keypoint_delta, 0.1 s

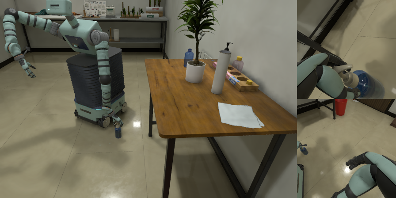R -849 537 1318, 32 82 48, 31 39 -87, 80, tips 13 -7 104, 18 86 105, 4 86 105. L -256 1056 1346, 0 100 0, -97 0 22, 42, tips 13 -13 104, 20 -67 105, 5 -67 105. Base. Camera 1180, 1 49 87, 100 -2 0

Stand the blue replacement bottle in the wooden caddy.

R500500500499498504502502496m500500500 L500500500508500498492500502t500494500i500506500m500505500 B500500500
